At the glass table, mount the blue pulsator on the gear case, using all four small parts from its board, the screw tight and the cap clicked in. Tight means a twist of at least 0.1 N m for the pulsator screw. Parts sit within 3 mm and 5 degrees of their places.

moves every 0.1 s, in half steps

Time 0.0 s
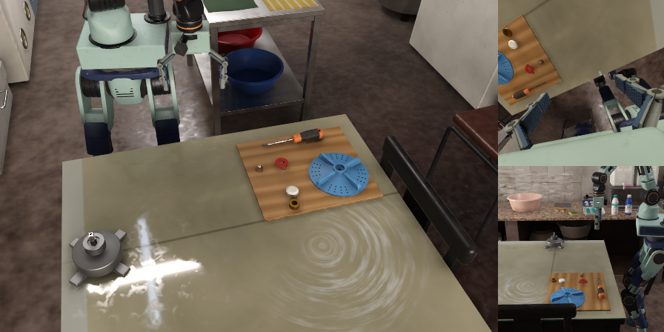C546 R467683506500600500400500492138e411565553

hold
B503502506
B510508521
B519516539
B525521550
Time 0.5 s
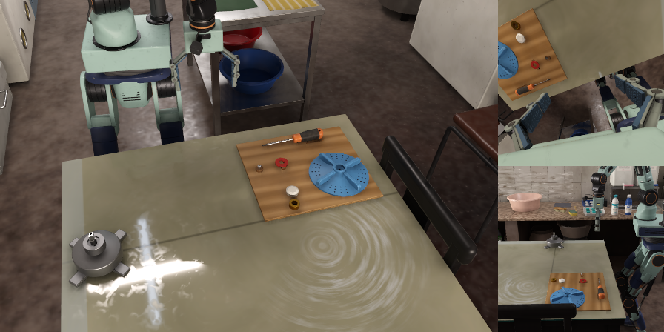C546 R478683507500600500401500484138e417565550

B525521551
B520517543
B512510526
hold
hold
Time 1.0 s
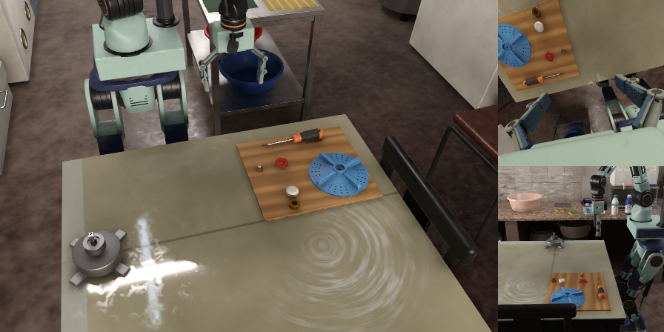C546 R493683509499600500403499474138e430565545

hold
hold
hold
hold
R509508490500500500460
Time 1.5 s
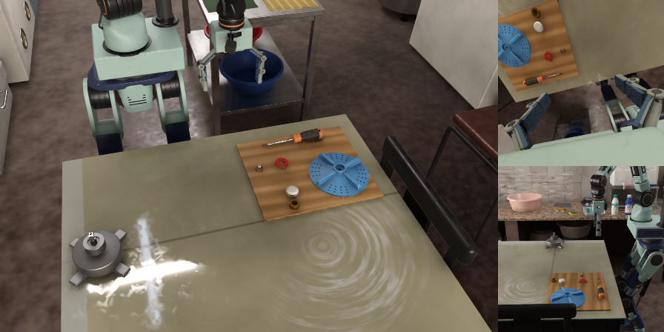C546 R493683509500600500403500474138e429565545

R519518479500500500460
R536534458500498500460
R552546440499498498460
R564558426499498498460
R571564419497498499460
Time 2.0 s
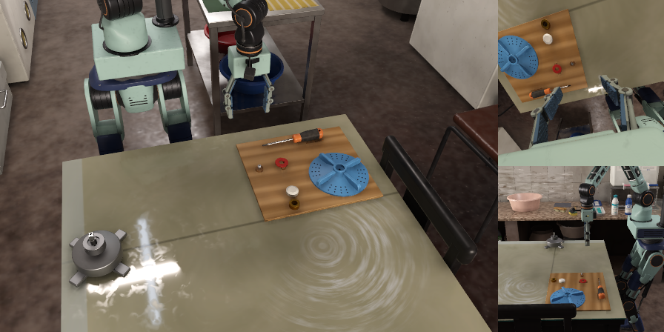C546 R505695494499600500404499473083e440574531

R572566416497498499460
R574566415497496497500
R572566416
R572566416496496495500
R572568416
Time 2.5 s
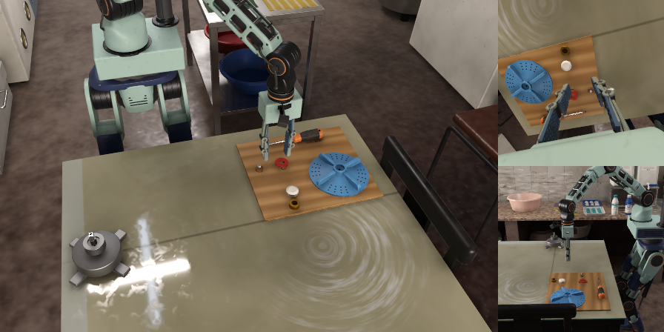C546 R525713471500600499405500469050e458597513

R569570419497498497500
R561574430497498497500
R548572444497498497500
R530556463
R514540483
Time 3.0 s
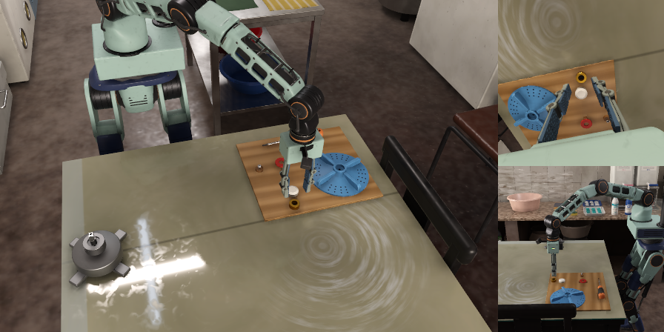C546 R537729457500600498405500468050e470626506

R507518495
hold
hold
R500500500
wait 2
R498510496
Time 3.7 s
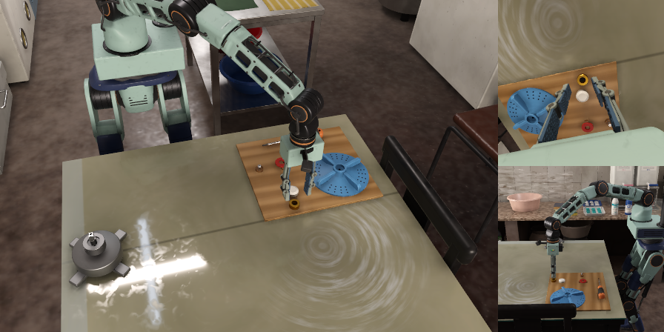C546 R538732456501600497405500468050e471628505

R496522495
R496534495
R497538497
R499532498
R499522498
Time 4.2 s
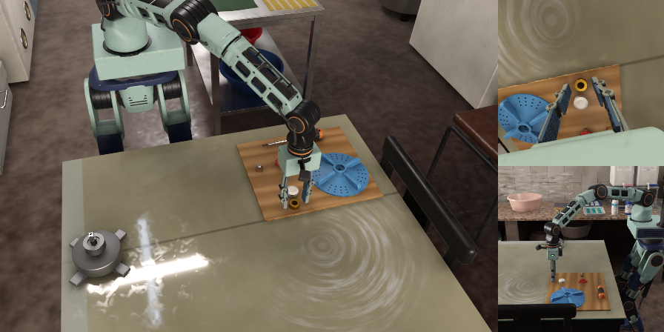C546 R537740456501600497405500468050e471633504

hold
R500502500
hold
hold
R500500500500500500460
R500500500500500500460
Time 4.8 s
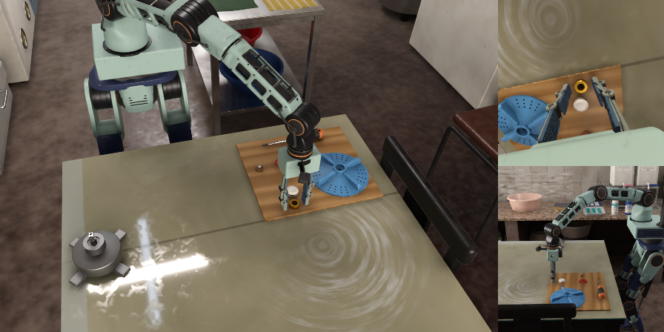C546 R537741455501600497405500468050e471634504

R500500500500500500460
R500500500500500500460
R500500500500500500470
hold
hold
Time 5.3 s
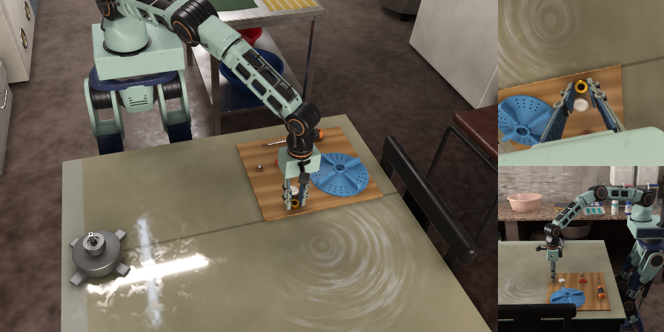C546 R537741455501600497405500468029e471634504

hold
R500484500
R497466499
R479444492
R454434485500502500500
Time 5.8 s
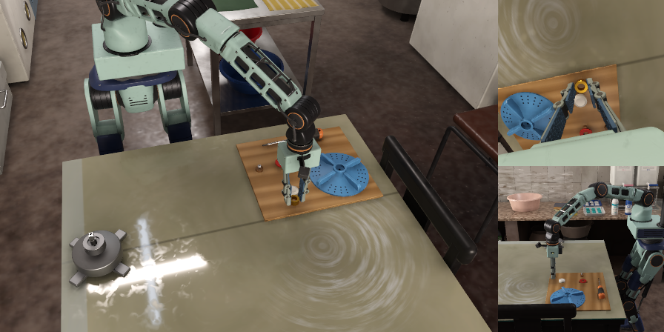C546 R535734455501600497405500468029e470628504

R421436474500506500500e439420481
R393450466501508502500
R379462459503508501500
R378468460503510501500
R377470458501512502500
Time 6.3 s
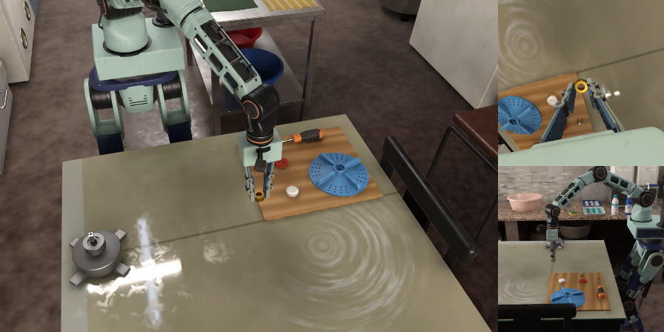C546 R508721446502600497403501475027e451608500

R379470459501512502500
R378470460501512502500
R379470459500512500500
R379470459500510500500
R377470458501512502500
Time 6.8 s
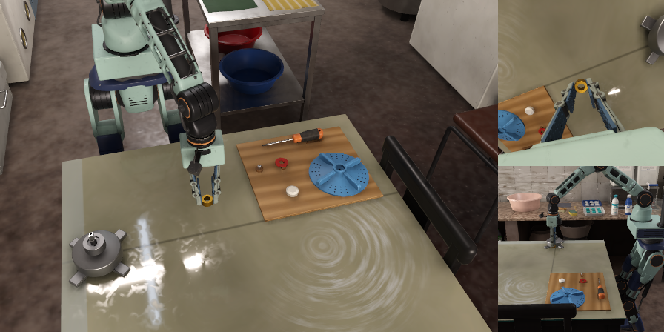C546 R474713435501600496401501486027e432597499

R378474460503512501500
R378480460501512502500e434492494
R374484457500512500500
R377488458500510500500
R377492458500508500500
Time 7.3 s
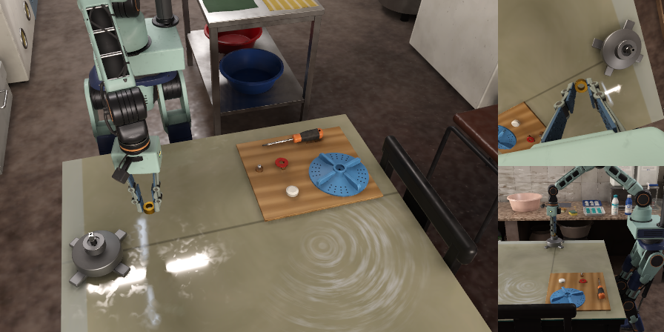C546 R441708424501600497400501497027e414595498

R377498458498508501500
R385506461498508501500
R398512466499506503500
R430516476
R459518487
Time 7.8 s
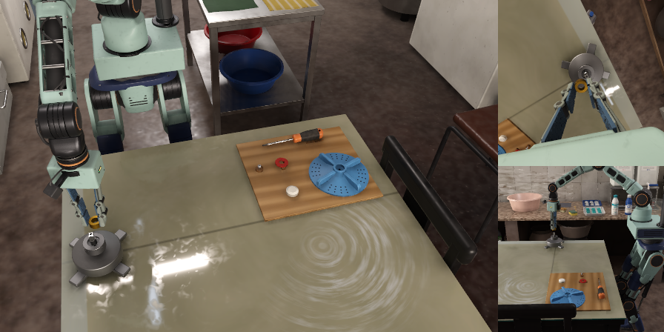C546 R413710414500600497400501502027e402600494

R484510494
hold
R502500499500500500500
hold
hold
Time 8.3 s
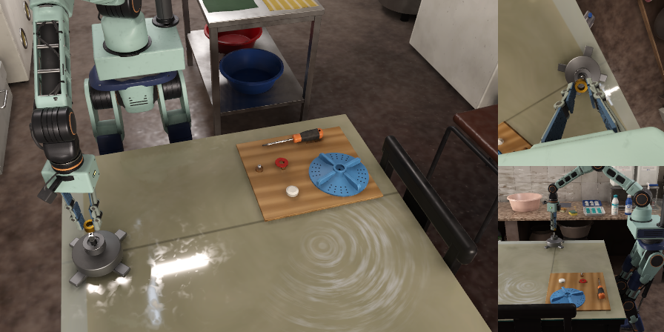C546 R411711413500600496400500502027e401601493

hold
R498502501
R496508500
R493510499
R494510496
R497508497
